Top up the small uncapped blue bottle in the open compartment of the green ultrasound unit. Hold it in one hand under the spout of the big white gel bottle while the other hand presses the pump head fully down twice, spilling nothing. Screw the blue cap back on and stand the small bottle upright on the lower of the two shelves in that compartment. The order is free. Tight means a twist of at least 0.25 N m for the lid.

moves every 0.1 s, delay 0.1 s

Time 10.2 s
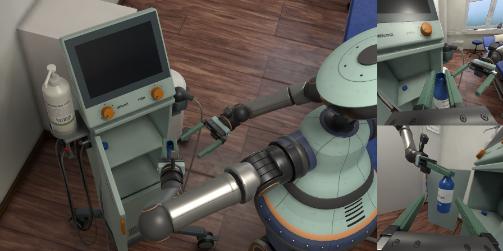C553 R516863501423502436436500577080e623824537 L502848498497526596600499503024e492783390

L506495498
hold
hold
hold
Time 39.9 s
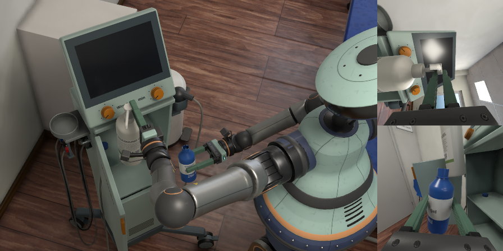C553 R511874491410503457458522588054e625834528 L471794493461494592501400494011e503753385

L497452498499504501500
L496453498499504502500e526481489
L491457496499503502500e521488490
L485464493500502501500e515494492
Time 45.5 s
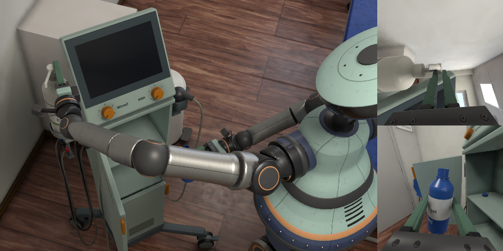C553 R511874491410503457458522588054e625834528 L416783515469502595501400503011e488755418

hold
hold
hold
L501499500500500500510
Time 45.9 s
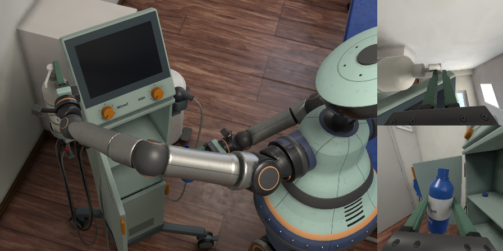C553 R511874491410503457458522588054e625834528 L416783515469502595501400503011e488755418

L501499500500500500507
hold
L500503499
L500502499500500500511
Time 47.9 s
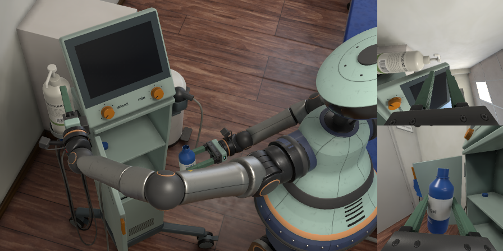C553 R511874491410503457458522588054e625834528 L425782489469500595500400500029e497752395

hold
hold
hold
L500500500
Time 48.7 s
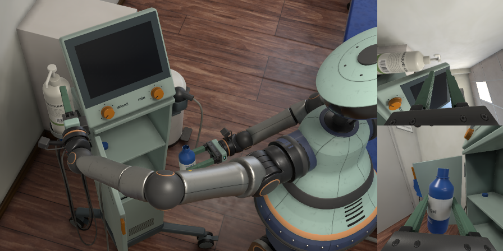C553 R511874491410503457458522588054e625834528 L425782489470500595500400500029e496752395

R500499501 L503502500501499499513
R500499502 L507506500501498497500
R500499504 L513513500502497493500
R500498506501501501500 L518519499504496491500
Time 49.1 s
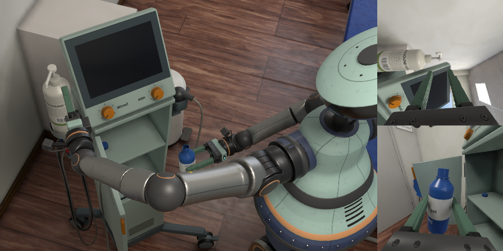C553 R511874492410503457458522588054e625834528 L428785489467500594495400498042e497753393

R499498508502501501500 L524525499506494488500
R499498509502500501500 L529529499506493486500
R499498510502500501500 L531531500506493485500
R500498510502501501500 L531532500507493485500
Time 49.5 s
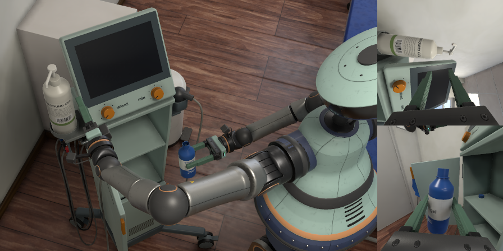C553 R511873496410503457459519589054e625833529 L438795489459499591479403489042e499756388

R500498510502501501500 L531532500507492485500
R499498509502501501500 L530532499506492486500
R499498509502500501500 L528533499506492485500
R500499509502500501500 L526533500506492485500
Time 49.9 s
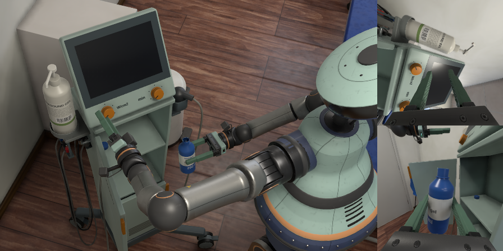C553 R510872500409503458459515590054e625832530 L452811488446500584458413474042e497762387

R501501508502501501500 L521534503505493485500
R502503506502501501500 L514535504504493485500
R503505505 L508537506504492484500
R504506504501500502500 L503539507503492483500
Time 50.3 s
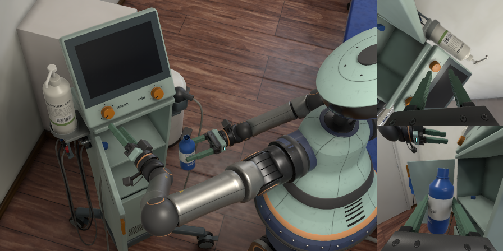C553 R511874503409503459460513591054e625832530 L459826490438508578444427462042e493775389

R504507503502500502500 L500539508502492483500
R503507502502500501500 L500539508502492484500
R504507503502501501500 L500539509502492484500
R504507502502501501500 L500539508502493483500
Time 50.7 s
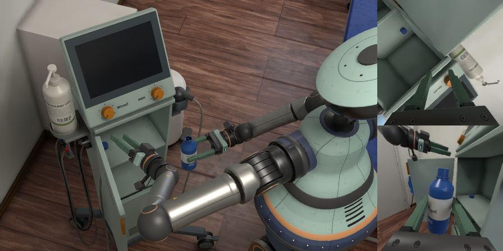C553 R512877504409503459460510591054e625833529 L459841493433520571434441454042e491786392

R504507503502500501500 L501538508502493483500
R504507503502500501500 L501539508502492483500
R504508503502500501500 L501539509502492484500
R504507503 L501538508502492484500
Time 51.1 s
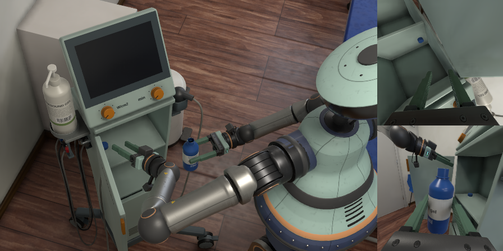C553 R514880506408503460460506592054e626835528 L459858497432535564427461444042e491800396

R504507502501500501500 L501538508502492484500
R504506502502501501500 L501539508502492483500
R503507503502501501500 L502539508502493483500
R503507503502500501500 L502538509502493484500
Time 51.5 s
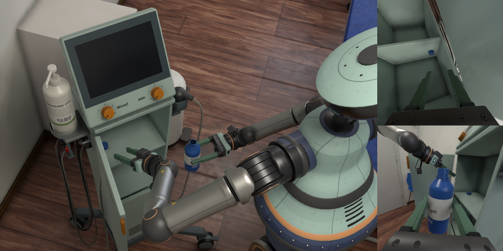C553 R516883507408502461461503592054e626836526 L459875500435550557427481434042e493811402

R503506502502500501500 L500535511502493485500
R503506503 L497531513502494487500
R503504502501500501500 L491524518501495491500
R502502501 L486518523500497494500
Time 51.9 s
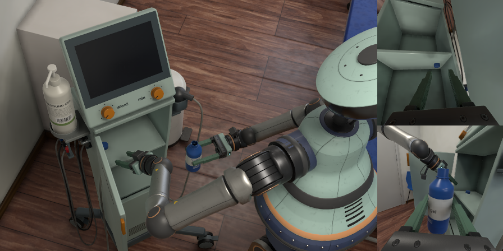C553 R517886508408502461461501592054e625837524 L459890506441561553432497427042e496820409

L482512527500499497500
L479509528e501507532
L481506526
L483504523
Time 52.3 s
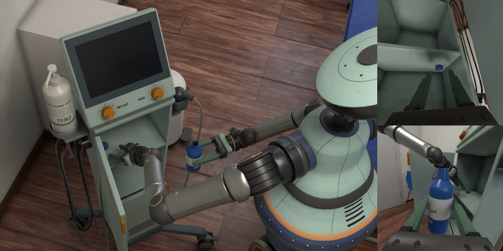C553 R518887508408502461461500592054e625837524 L449895519442563552433500426042e497826425

L489503516
L493502510
L497501504
hold
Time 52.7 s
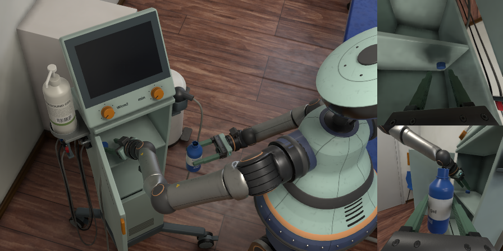C553 R518887508408502461461500592054e625837524 L446896524442563552433499426042e498827431

hold
hold
hold
R499500500
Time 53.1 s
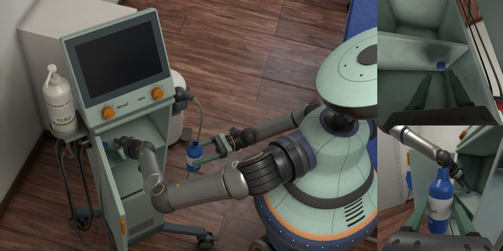C553 R518887508408502461461500592054e625837524 L446896524442563552433499426042e498827431

L500501499
hold
L500500499
hold
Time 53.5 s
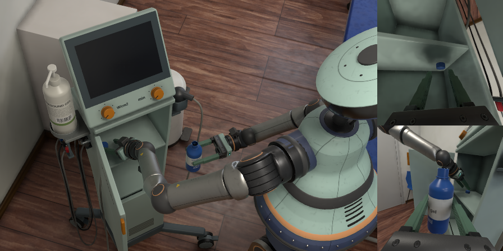C553 R517887508408502461461500592054e625837523 L446897523442563552433499426042e498827431

hold
L499501501
L498502502
L496503504
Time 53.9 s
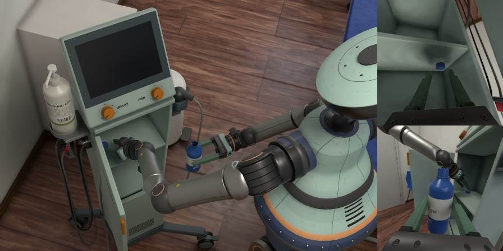C553 R517887508408502461461500592054e625837523 L445897523442563552433499426042e498827431

L495505505
L493507506
L492508506
L491508507
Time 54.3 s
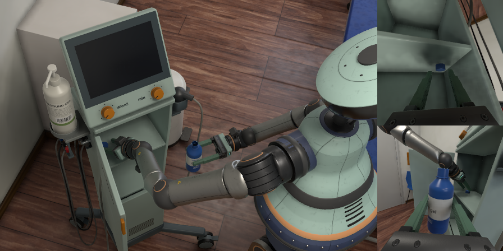C553 R517887508408502461461500592054e625837523 L443900526442563552433499426042e499828435

L491508508501500500500
L493508506
L494506505
L496504504
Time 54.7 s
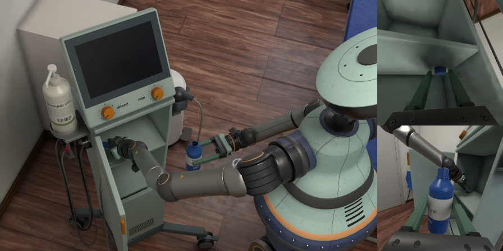C553 R517887508408502461461500592054e625837523 L439903529442563552433500426042e502829444

L498502502
hold
L499500500
L500500500500500500496
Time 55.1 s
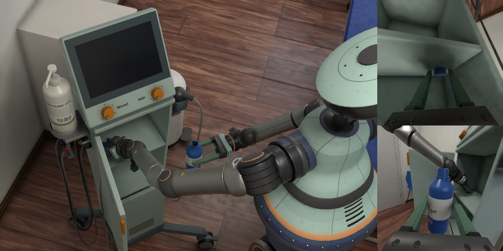C553 R517887508408502461461500592054e625837523 L438904529442563552433500426042e503829445

hold
L500500500500500500496
hold
L500500500500500500496
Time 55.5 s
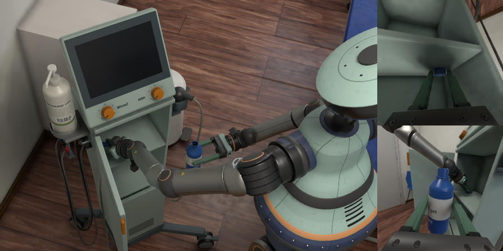C553 R517887508408502461461500592054e625837523 L438904529442563552433500426034e503829445

hold
L500500500500500500496
hold
L500500500500500500496
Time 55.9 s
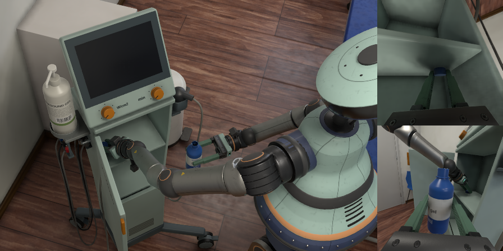C553 R517887508408502461461500592054e625837523 L438904529442563552433500426029e503829445

hold
L500500500500500500496
L500500500500500500505
hold
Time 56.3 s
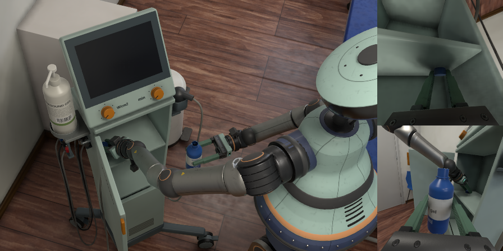C553 R517887508408502461461500592054e625837523 L438904529442563552433500426028e503829445

hold
hold
hold
L501500501
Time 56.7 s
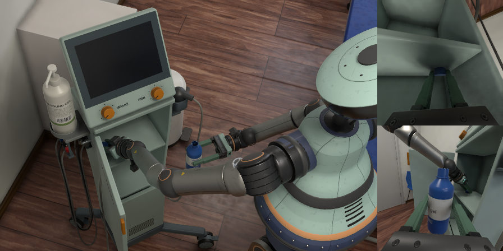C553 R517887508408502461461500592054e625837523 L438904529442563552433500426028e503829446

hold
hold
hold
L500497499
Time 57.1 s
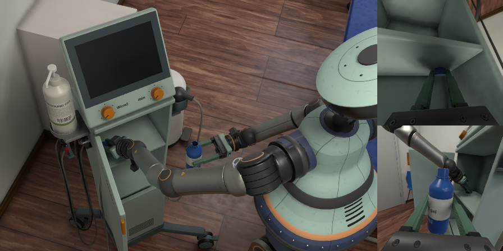C553 R517887508408502461461500592054e625837523 L438904530442563552433500426028e503829446

L501495498
L503492496
L506490493
L512490486
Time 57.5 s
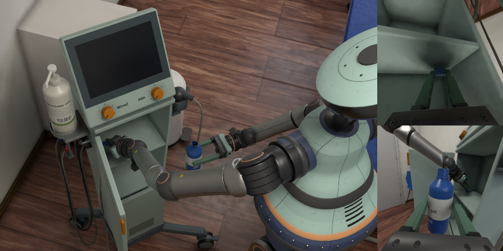C553 R517887508408502461461500592054e625837523 L440901528442563552433500426028e501828441

L517492479e491496467
L522494474500500500500
L526496470
L528496468
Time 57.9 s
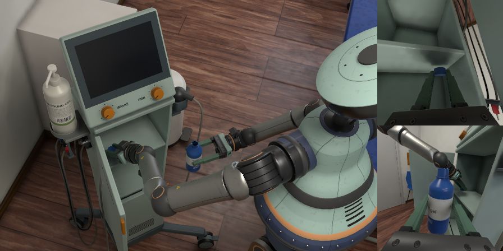C553 R517887508408502461461500592054e624837523 L448898519442563552433500426028e498827429

L529495470500501500500
L531492477500504500500
L533487485500507500500
L536480494500510501500e493483481
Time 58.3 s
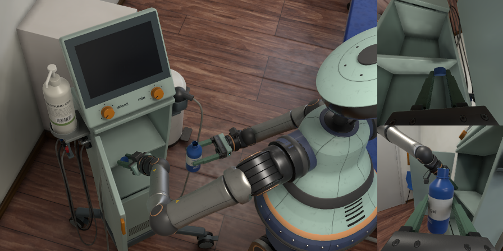C553 R517887508408502461461500592054e624837523 L463894507445563555429500429028e497823411

L538475502501513501500
L540472507501515500500
L542471508500516500500
L543471506500517501500
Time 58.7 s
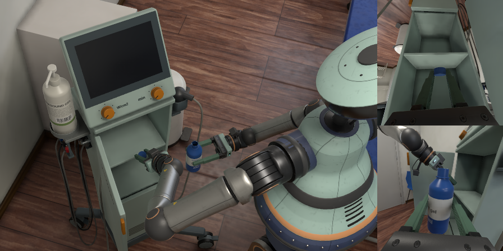C553 R517887508408502461461500592054e624837523 L480882508457562566416500446028e494815405

L545472503500517500500
L546472499500517500500
L547473497500517500500
L547474496500517500500
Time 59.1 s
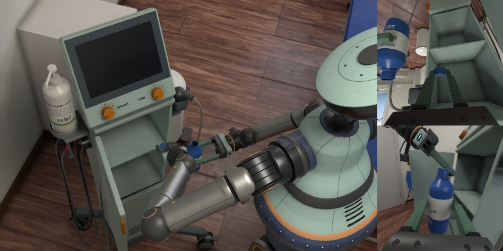C553 R517887508408502461461500592054e624837523 L497872508472562573406499465028e492809402

L546475495500517499500
L542478496499516499500
L536484498499513500500
L526493502500510500500
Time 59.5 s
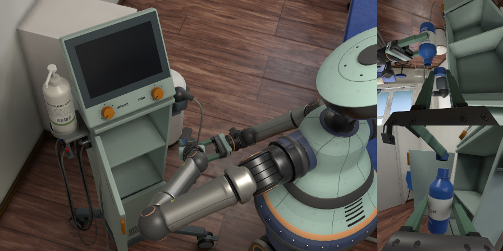C553 R517887508408502461461500592054e624837523 L516861507491563577401500489028e491803400

L517501506500506500500
L508507508500503500500
L503510508
L500508506
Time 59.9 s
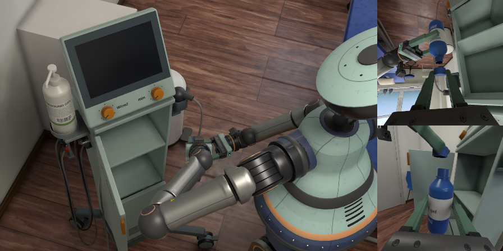C553 R517887508408502461461500592054e625837523 L522862509497563578400499497028e491805402

L500505504
L500503502
hold
hold
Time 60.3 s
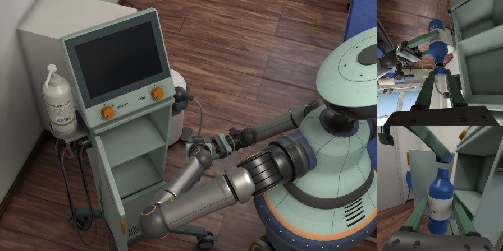C553 R517887508408502461461500592054e625837523 L522865511497563578400499497028e491808404

hold
L500501500
L500503501
L500504501
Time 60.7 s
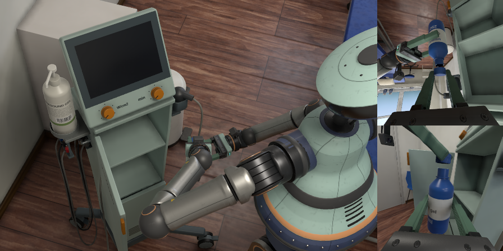C553 R517887508408502461461500592054e625837523 L522865511497563578400499497028e492809404

L500503501
hold
hold
hold
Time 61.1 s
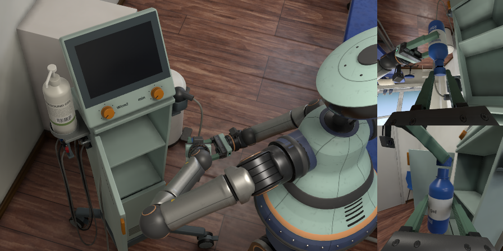C553 R517887508408502461461500592054e625837523 L522866511497563578400500497028e492809404

L501501500
L501502500
L500503500
L500504500e499499502
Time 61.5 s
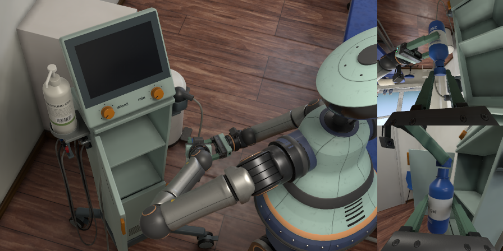C553 R517887508408502461461500592054e624837523 L522867511497563578400500497028e492810404

L500505500
L500504500
L501505500
L500505500
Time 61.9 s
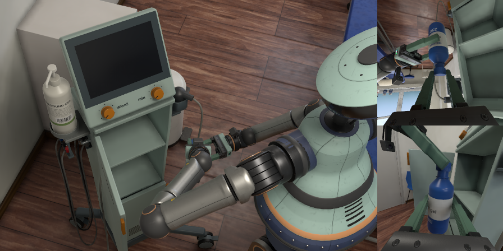C553 R517887508408502461461500592054e624837523 L522869511497563578400500497028e492810405

L500504500
L500503500
L499503500
hold
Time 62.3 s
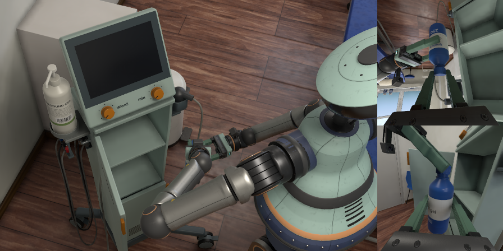C553 R517887508408502461461500592054e624837523 L523870511498563578400500497028e492811405

R500500500500500500500 L500500500500500500500
hold
L500499500
hold
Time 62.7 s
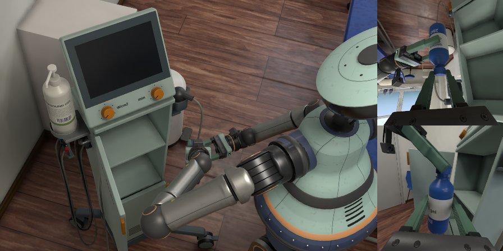C553 R517887508408502461461500592054e624837523 L523870511498563578400500497028e492811405

hold
hold
L500499500500500500516
hold
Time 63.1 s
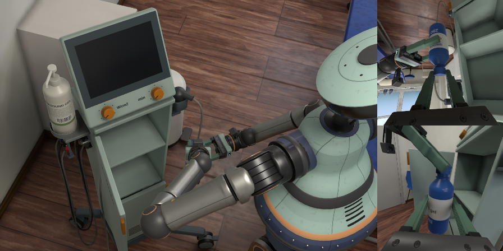C553 R517887508408503461461500592054e624837523 L523870511498563578400500497034e492811405

hold
hold
hold
L499501500498500500500
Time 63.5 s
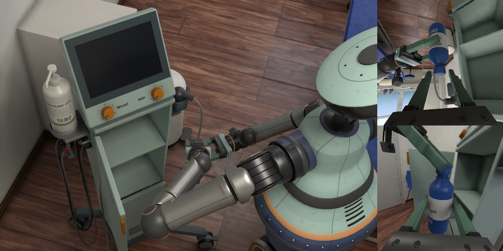C553 R517888508408503461461500592054e624837523 L522870511498563578400500497044e492811405

L500501500495500500500
L500501500490500500500
L500501500486500500500
L501501500484500499500
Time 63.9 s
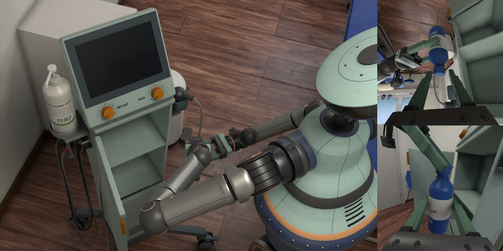C553 R517887508408503461461500592054e624837523 L522870511497573568400500497044e490810410

L501502500482500499500
L501502499481500499500
L501501499481500499500
L502500499482500499500
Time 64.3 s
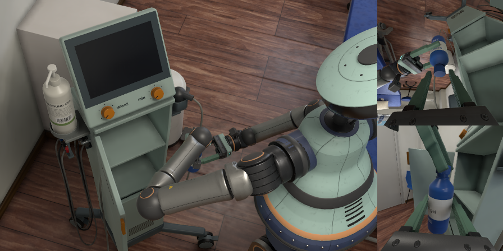C553 R517887508408503461461500592054e624837523 L522871511498587549400500496044e489811418

L502500499482500500500
L501500498482500500500
L500500498482500499500
L500500498482500499500
